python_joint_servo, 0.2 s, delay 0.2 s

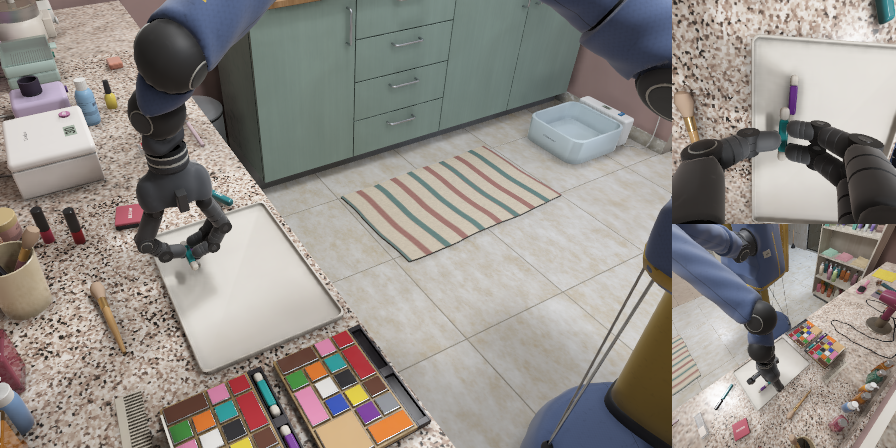R joints -33 126 6 94 -55 27 -50, 686 -716 52, 0 -1 -100, -97 25 -1, 5, tips 0 -15 159, 15 12 160, -15 12 160. Torso joints 537. Base. Camera 967 -56 667, -53 -56 -64, -73 69 0
arm.servo_j([-0.583, 2.205, 0.105, 1.632, -0.965, 0.463, -0.881])
arm.gripper.move(0.005)
arm.move_thumb(0.000, -0.015, 0.159)
arm.move_index(0.015, 0.012, 0.160)
arm.move_middle(-0.015, 0.012, 0.160)
torso.move(0.537)
base.move(0.000, 0.000, 0.000)

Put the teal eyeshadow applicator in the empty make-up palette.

arm.servo_j([-0.532, 2.207, 0.159, 1.845, -0.992, 0.381, -0.704])
arm.gripper.move(0.000)
arm.move_thumb(0.000, -0.009, 0.155)
arm.move_index(0.015, 0.008, 0.158)
arm.move_middle(-0.015, 0.008, 0.157)
